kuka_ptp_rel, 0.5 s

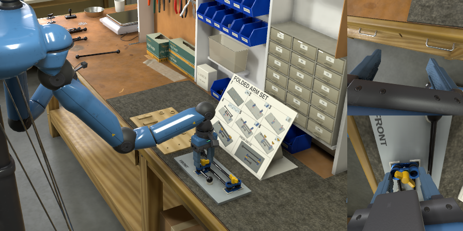R joints 16 30 79 0 -109 -107, 583 -363 64, 0 0 -100, 100 1 0, 55. L joints 29 -12 132 0 -85 146, 419 402 101, 51 29 -81, 0 -94 -33, 94. Torso joints 807. Base. Camera -434 -1686 1192, 48 73 -48, 83 -55 0

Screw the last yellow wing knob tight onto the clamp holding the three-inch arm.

R: PTP_REL {A1 0.16, A2 0.10, A3 -0.15, A4 0.44, A5 -0.09, A6 -37.56}
R: GRIP(9.3)
